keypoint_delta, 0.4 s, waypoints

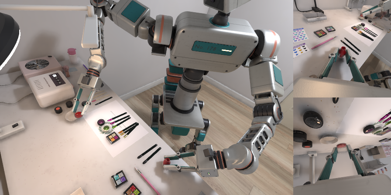R -267 568 504, -22 61 -76, 96 0 -27, 39. L 159 597 279, -86 50 13, 15 0 99, 28. Camera 633, 7 66 74, 99 -11 0

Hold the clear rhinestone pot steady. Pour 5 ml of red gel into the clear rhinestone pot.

R463503542492502510478503504 L500508500499501495501501507
